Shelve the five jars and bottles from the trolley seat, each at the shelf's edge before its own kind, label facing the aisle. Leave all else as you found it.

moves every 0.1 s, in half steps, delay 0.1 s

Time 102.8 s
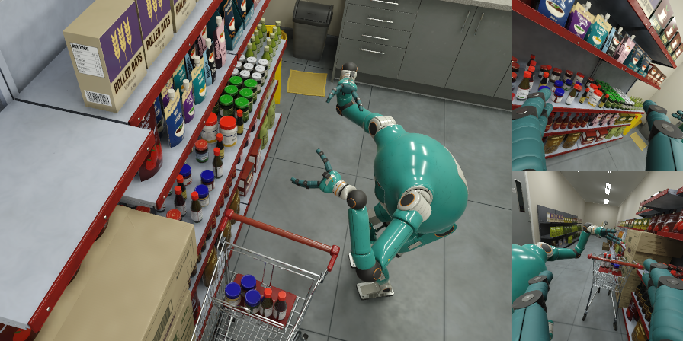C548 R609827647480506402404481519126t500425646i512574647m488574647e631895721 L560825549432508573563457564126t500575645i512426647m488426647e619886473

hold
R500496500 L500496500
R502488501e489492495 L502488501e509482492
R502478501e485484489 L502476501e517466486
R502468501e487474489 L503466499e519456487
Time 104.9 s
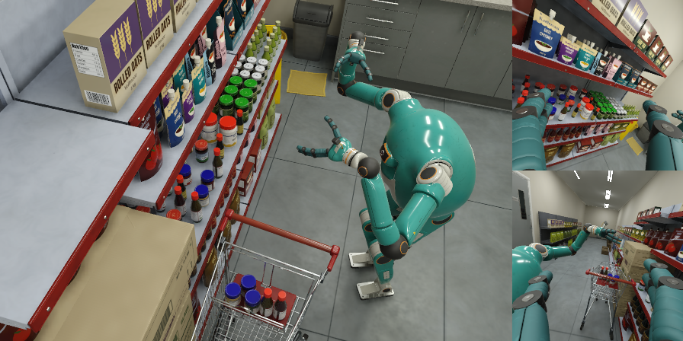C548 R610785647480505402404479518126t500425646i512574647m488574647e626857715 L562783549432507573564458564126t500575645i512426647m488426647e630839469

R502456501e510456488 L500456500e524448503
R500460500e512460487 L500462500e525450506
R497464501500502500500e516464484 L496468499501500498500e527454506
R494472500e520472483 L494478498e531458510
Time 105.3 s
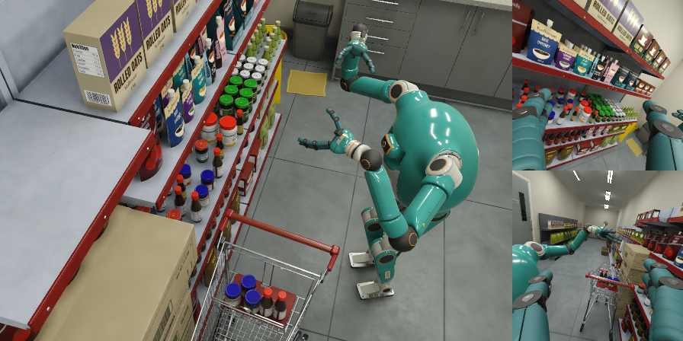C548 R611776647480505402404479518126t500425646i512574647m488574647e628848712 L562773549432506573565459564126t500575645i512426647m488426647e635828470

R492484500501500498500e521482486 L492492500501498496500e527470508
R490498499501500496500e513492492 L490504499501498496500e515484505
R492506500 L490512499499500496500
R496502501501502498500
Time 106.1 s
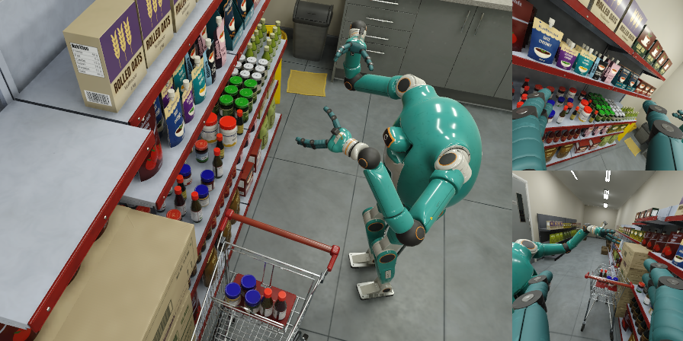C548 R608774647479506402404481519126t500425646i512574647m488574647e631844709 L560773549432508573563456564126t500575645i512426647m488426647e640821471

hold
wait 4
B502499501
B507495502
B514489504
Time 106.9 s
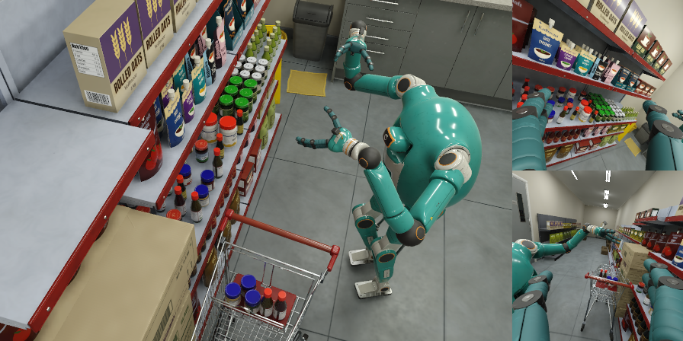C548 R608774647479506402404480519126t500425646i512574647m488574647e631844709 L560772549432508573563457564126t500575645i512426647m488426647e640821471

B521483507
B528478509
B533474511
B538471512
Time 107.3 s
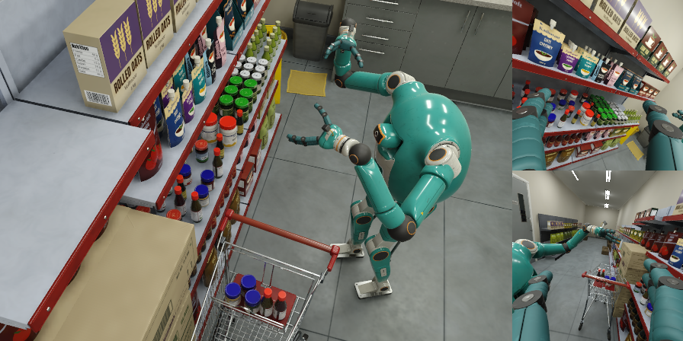C548 R596774652481506402403480517126t500425646i512574647m488574647e620843714 L550772553430508571562457565126t500575645i512426647m488426647e633821476

B542468514
L497500501 B545466514
B546464515
B547464515
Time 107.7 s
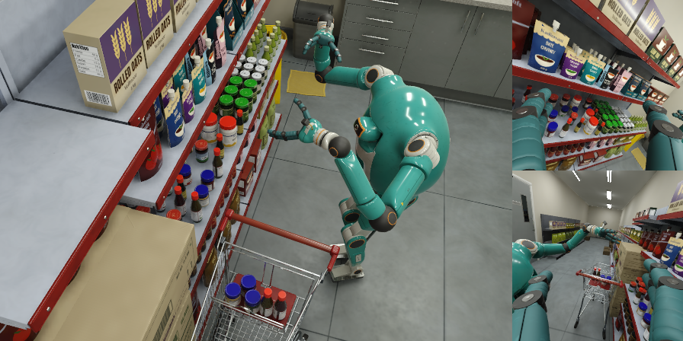C548 R574774660486506401403480513126t500425646i512574647m488574647e596843723 L532772559427508568559457568126t500575645i512426647m488426647e619821485

B547464515
B546465515
B543467514
B539470513
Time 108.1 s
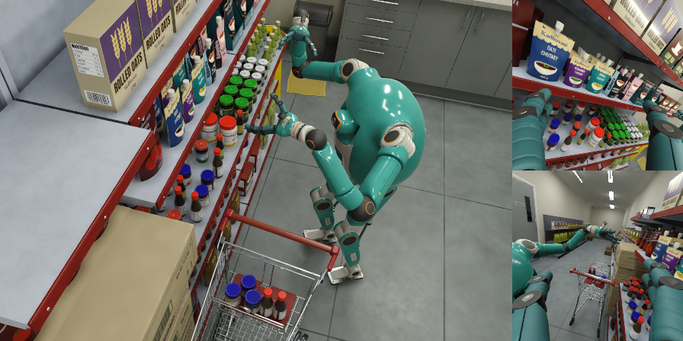C548 R550774668490506401402481508126t500425646i512574647m488574647e569843732 L512772565424508565556457571126t500575645i512426647m488426647e602821495

B535473512
B529478510
B524482507
B517487505
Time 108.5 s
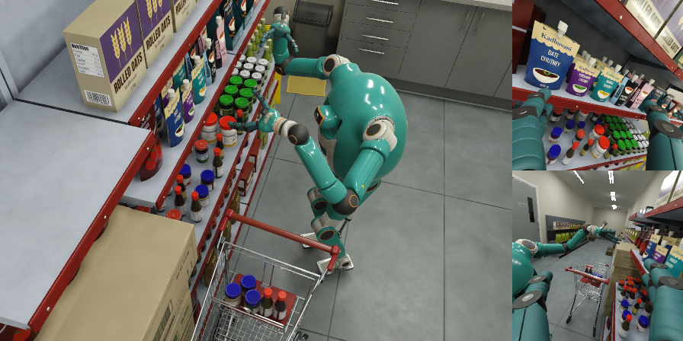C548 R532774673493506400402481505126t500425646i512574647m488574647e548843737 L498772569422508562554457572126t500575645i512426647m488426647e589821502

B510492503
hold
hold
hold
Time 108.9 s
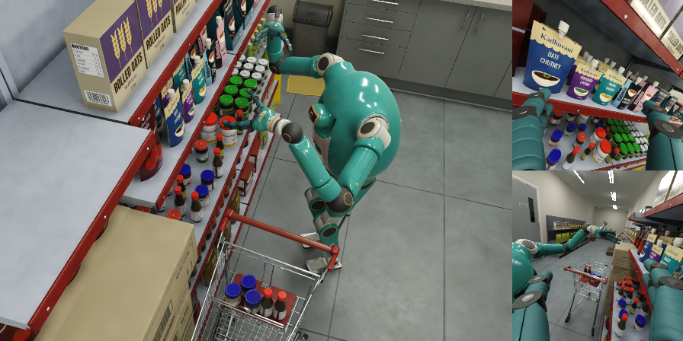C548 R527774674494506400402480504126t500425646i512574647m488574647e541843739 L494772570422508562553457573126t500575645i512426647m488426647e585821505

hold
hold
hold
hold
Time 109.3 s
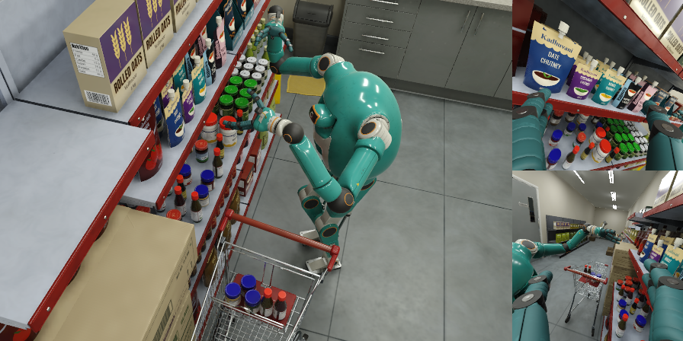C548 R528774673494506400402480505126t500425646i512574647m488574647e541843739 L495772569422508562553457573126t500575645i512426647m488426647e585821505

L499526497496498492500t500498500i500502500m500502500
L495554496492494485500t500490500i500510500m500510500
L495572494490490480500t500488500i500512500m500512500
L499578491488488477500t500489500i500511500m500511500
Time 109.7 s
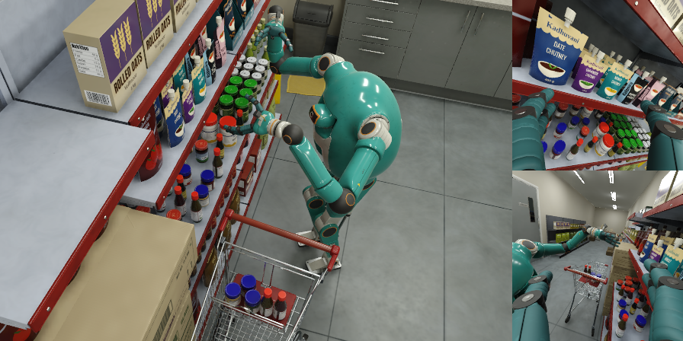C548 R528774674494506400402480505126t500425646i512574647m488574647e541843739 L494780569421516559548456576119t500569646i512433647m488433647e586821504

L500586487489488476500t500492500i500511500m500511500
L500590485487486475500t500494500i500511500m500511500
L505596483485484474500t500495500i500511500m500511500
L508594480485482474500t500494500i500511500m500511500
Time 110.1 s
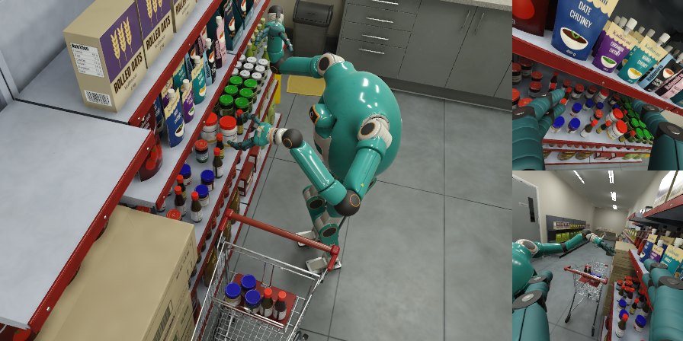C548 R528774674494506400402480505126t500425646i512574647m488574647e541843739 L494797566420532550534456583097t500559646i512445647m488445647e591822502

L514594475487480473500t500493500i500510500m500510500
L517590472487480475500t500492500i500504500m500504500
L520588469487478475500t500492500i500504500m500504500
L522586469486478477500t500498500i500501500m500501500
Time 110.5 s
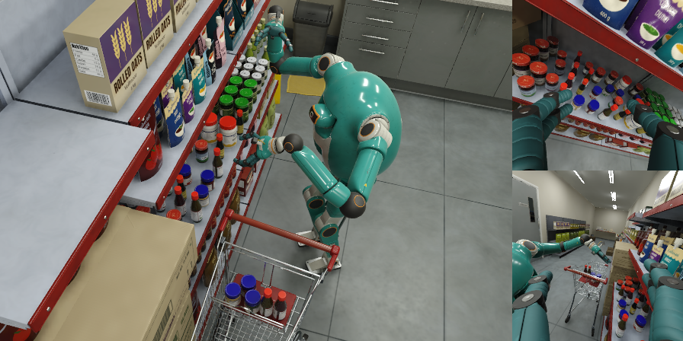C548 R528774674494506400402480505126t500425646i512574647m488574647e541843739 L497817561422551535514460591078t500551646i512456647m488456647e595822500

L527582467486476477500t500496499i500507499m500507499
L530578463486476479500t500499500i500501500m500501500
L534572465485474481500t500496500
L537570463487474481500t500492500i500504500m500504500
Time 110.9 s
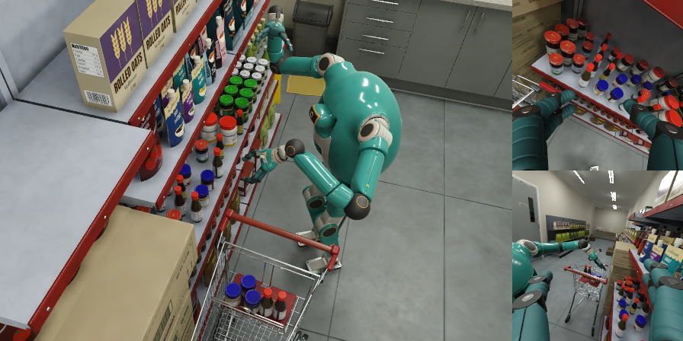C548 R528774674494506400402480505126t500425646i512574647m488574647e541843739 L502835553427566515492469595069t500546646i512460646m488460646e599822498

L540566460486472483500t500497500i500499500m500499500
L544562459486472485500
L548558461485470487500
L548552461485470487500
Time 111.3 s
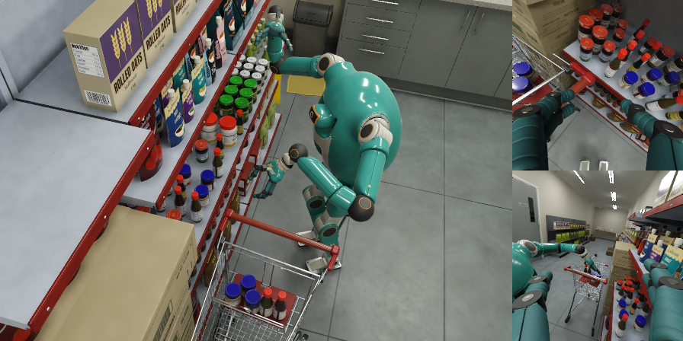C548 R528774674494506400402480505126t500425646i512574647m488574647e541843739 L511850544435575494469481593065t500542646i512460647m488460647e603823497

L547544462487472489500
L546538466488472492500
L543532469489476495500
L539526475489478496500
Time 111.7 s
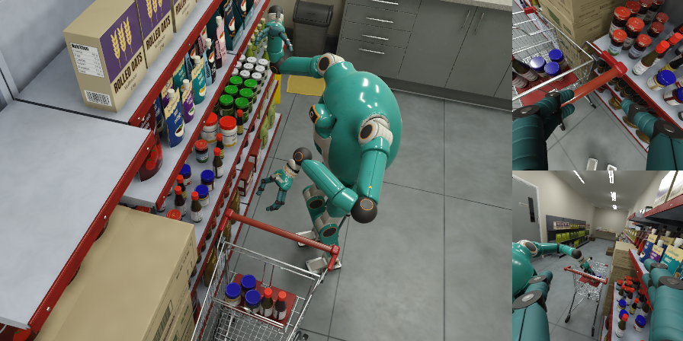C548 R528774674494506400402480505126t500425646i512574647m488574647e541843739 L523860534445578471447494585067t500542646i512458647m488458647e606825497

L534518479490482497500
L526514485492486498500
L515508492496492499500
L505504497
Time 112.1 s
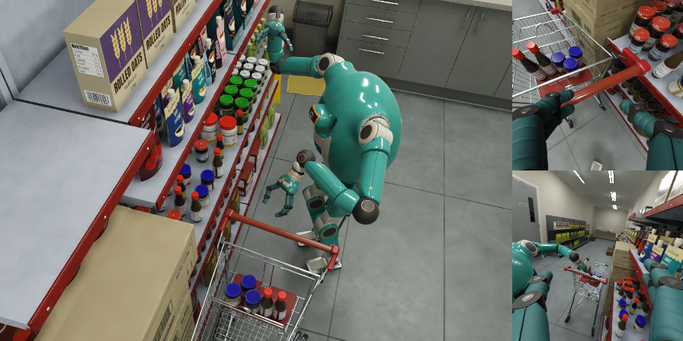C548 R528774674494506400402480505126t500425646i512574647m488574647e541843739 L529864530450577460437500578067t500542646i512458647m488458647e608826497

hold
hold
L503502478t500496500i500504500m500504500
L508504454t500488500i500512500m500512500
L513508431i500512500m500512500
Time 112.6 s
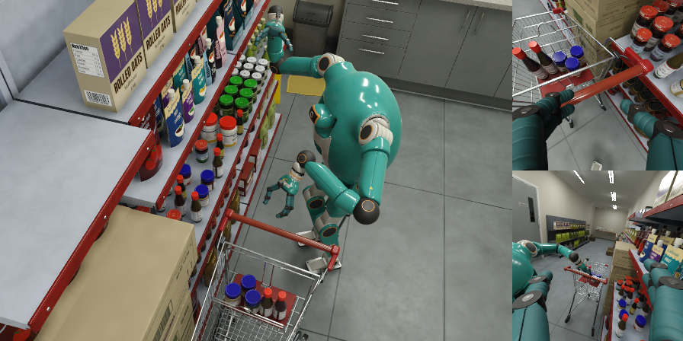C548 R528774674494506400402480505126t500425646i512574647m488574647e541843739 L530865528450577459437500577066t500542646i512459647m488459647e609826496

L514508416500498500500t500497499i500503499m500503499
L515510404500494500500t500487497i500510498m500510498
L516510400500492500500t500496500i500503500m500503500
L517510398501490498500t500487497i500510498m500510498
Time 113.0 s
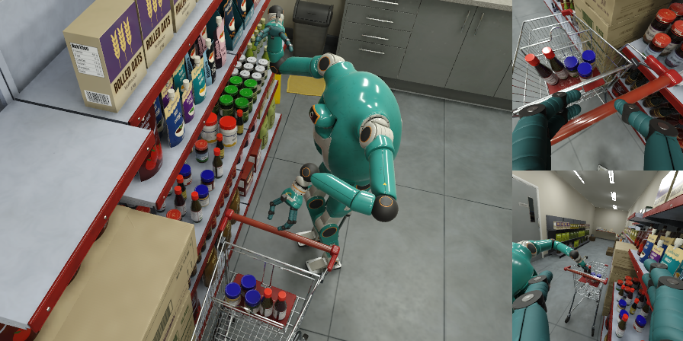C548 R528774674494506400402480505126t500425646i512574647m488574647e541843739 L532867511451577459435500576045t500531645i512469646m488469646e623816493

L517510398503488499500t500503501i500499501m500499501
L518512397503486499500
L516512396501484498500
L515514398501486496500
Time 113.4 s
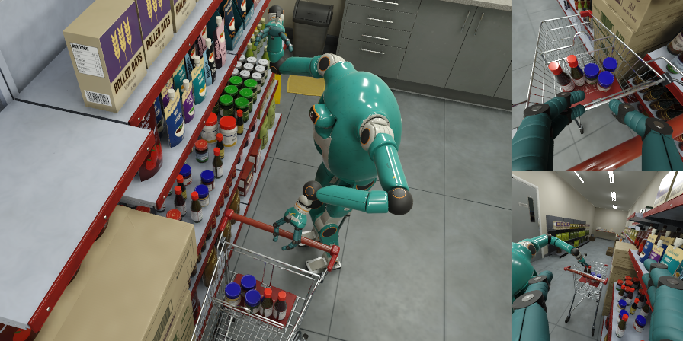C548 R528774674494506400402480505126t500425646i512574647m488574647e541843739 L536869489456578456429499570036t500527645i512473646m488473646e632806493

L515516400503488497500
L515518406503490499500
L512520414500492500500
L506522427500494500500
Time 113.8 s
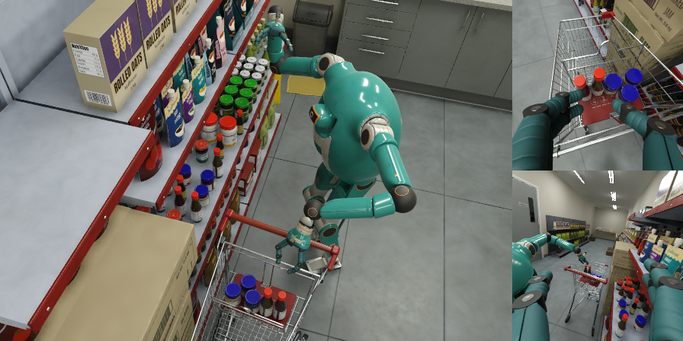C548 R528774674494506400402480505126t500425646i512574647m488574647e541843739 L539873467462580454423500563040t500529645i512472647m488472647e634805493

L503524438
L499526458
L498526474498500499500
L498516487
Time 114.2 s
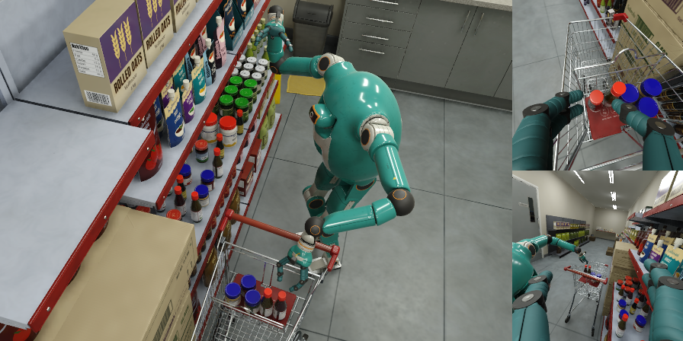C548 R528774674494506400402480505126t500425646i512574647m488574647e541843739 L540877455463580453421500561040t500529645i512472647m488472647e633809493

hold
hold
hold
L494518494
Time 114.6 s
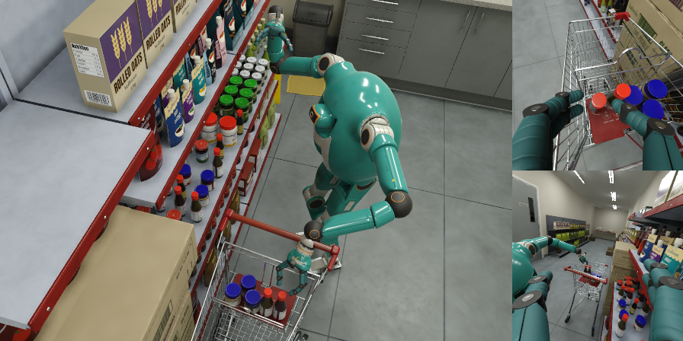C548 R528774674494506400402480505126t500425646i512574647m488574647e541843739 L540880452463580452421500561040t500529645i512472647m488472647e632811493

L487538488
L487550489
L492546493
L497538497
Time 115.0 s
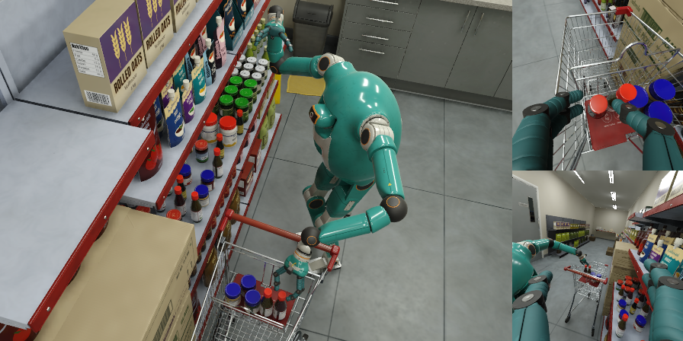C548 R528774673494506400402480505126t500425646i512574647m488574647e541843739 L537888450463580452421500561040t500529645i512472647m488472647e629817493

L501530498
L500518500
hold
L500500500
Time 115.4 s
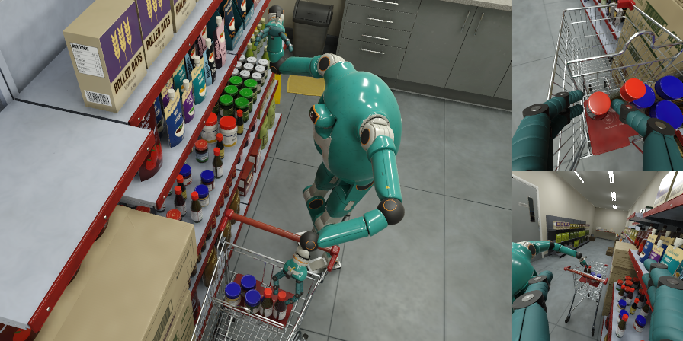C548 R528774674494506400402480505126t500425646i512574647m488574647e541843739 L537893450463580452421500561040t500529645i512472647m488472647e628822494

hold
Lt500496500i500504500m500504500
Lt500495500i500505500m500505500
Li500505500m500505500
Lt500495500i500505500m500505500
Lt500495500i500505500m500505500
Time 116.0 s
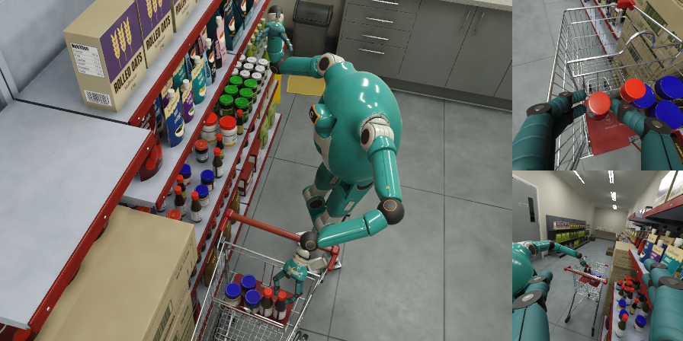C548 R528774674494506400402480505126t500425646i512574647m488574647e541843739 L537893450463580452421500561031t500524645i512477647m488477647e628822494

Lt500498500i500505500m500505500
Lt500502500i500505500m500505500
Li500505500m500505500
Li500505500m500505500
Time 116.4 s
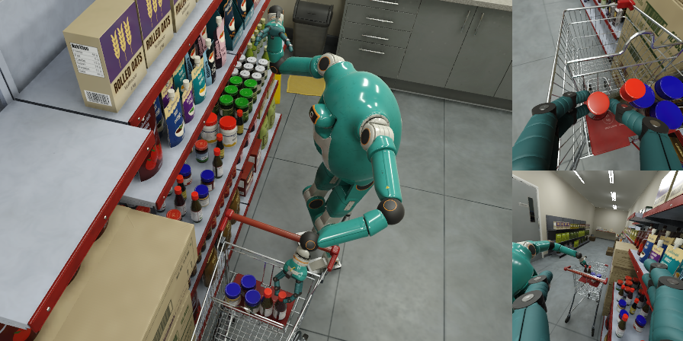C548 R528774674494506400402480505126t500425646i512574647m488574647e541843739 L537893450463580452421500561025t500523646i512482647m488482647e628822494

Li500505500m500505500
Li500501500m500501500
Lt500492498i500504498m500504498
Lt500485495i500509496m500509496
Lt500481493i500513494m500513494
Lt500483494
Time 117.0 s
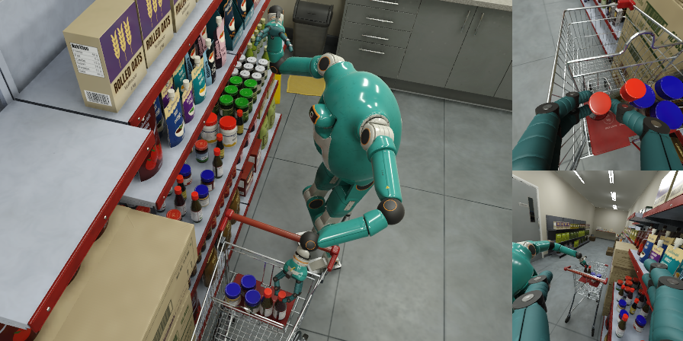C548 R528774674494506400402480505126t500425646i512574647m488574647e541843739 L537893450463580452421500561022t500524645i512485647m488485647e628822494

Li500513495
hold
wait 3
L502496501
hold
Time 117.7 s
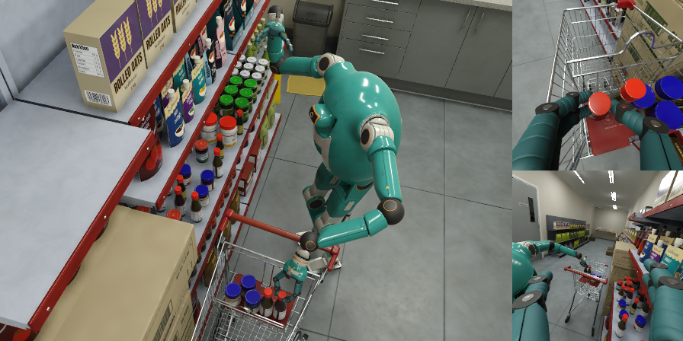C548 R528774673494506400402480505126t500425646i512574647m488574647e541843739 L537893450463580452421500561019t500522645i512485646m488486646e628822494

hold
hold
L501476504
L503454509
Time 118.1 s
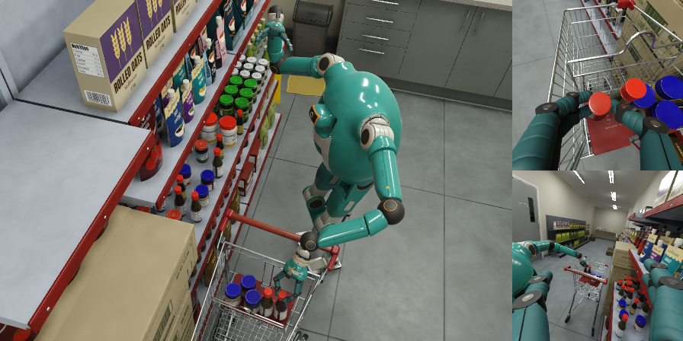C548 R528774673494506400402480505126t500425646i512574647m488574647e541843739 L537893450463580452421500561019t500522645i512485646m488486646e628822494

L505434525
L508426542
L500422559502504501500
L489422570502510501500
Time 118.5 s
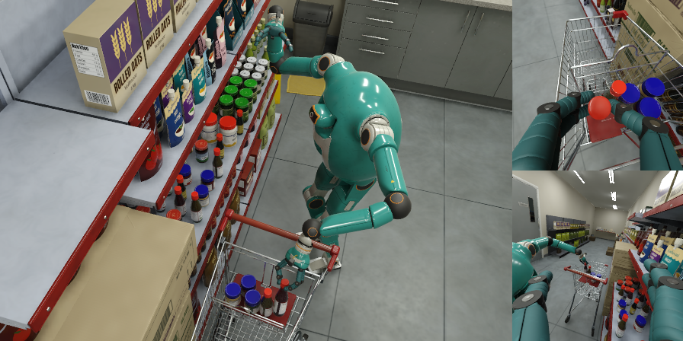C548 R528774673494506400402480505126t500425646i512574647m488574647e541843739 L539879456463580452421500561018t500521645i512488646m488485646e631813493

L468428570500516500500i500509496m500515495
L447430563500522500500
L432438558500526500500
L425442552500528500500
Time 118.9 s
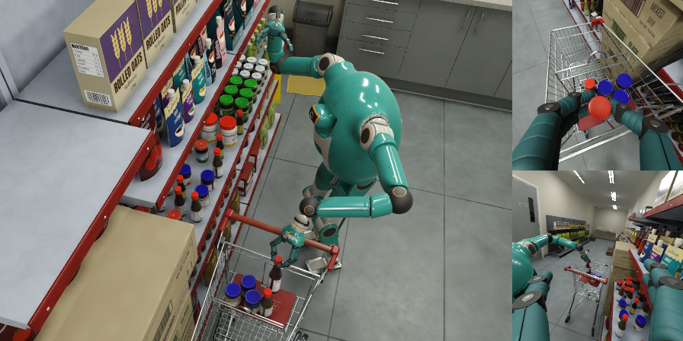C548 R528774674494506400402480505126t500425646i512574647m488574647e541843739 L532865469458580457428500570018t500521645i512488646m488485646e631806493

L421444551500532500500
L421444551499534502500
L423448553499534502500
L426448556500536500500
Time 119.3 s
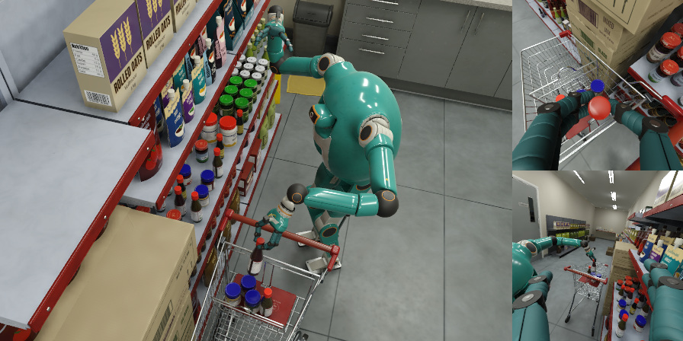C548 R528774673494506400402480505126t500425646i512574647m488574647e541843739 L513852482448580469449500586018t500521645i512488646m488485647e620811493

L430448558500538500500
L434450557499536502500
L434454557499536502500
L434456557499536502500
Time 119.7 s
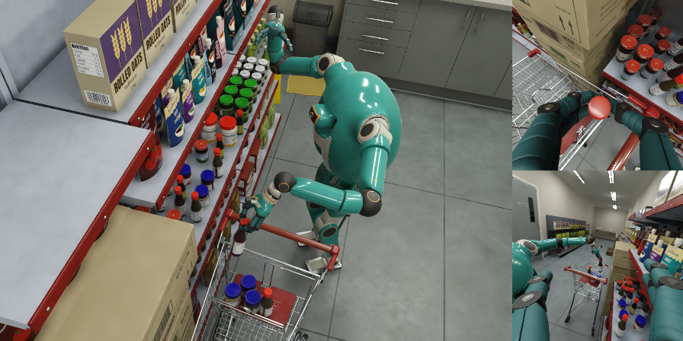C548 R528774673494506400402480505126t500425646i512574647m488574647e541843739 L500843493443580482470500596018t500521645i512488646m488485647e606813495

L432458558499538502500
L431462560499538502500
L430470562499536502500
L429478568500536500500
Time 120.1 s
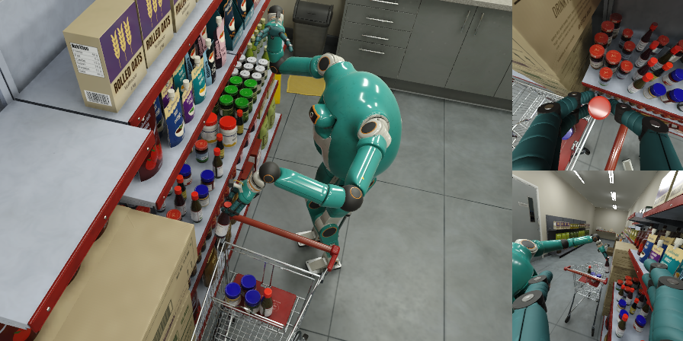C548 R528774673494506400402480505126t500425646i512574647m488574647e541843739 L483834508439580501501500600018t500521645i512488646m488485647e591813500

L432494575500536500500
L439512581499536502500
L453536582499536502500
L466552582499534502500
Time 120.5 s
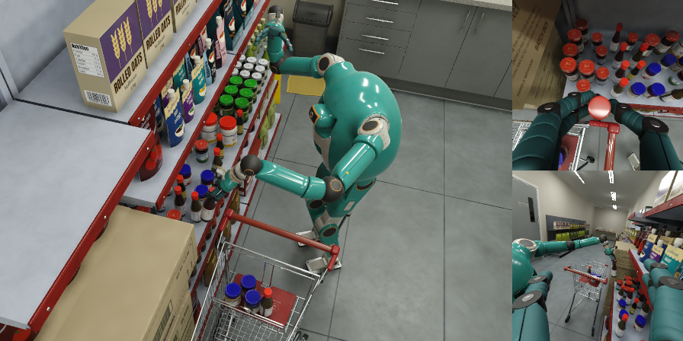C548 R528774674494506400402480505126t500425646i512574647m488574647e541843739 L470834525442580517528500596018t500521645i512488646m488485647e576813510

L480568578499530502500
L489574574499528502500
L496580568500526500500
L499578565500522500500
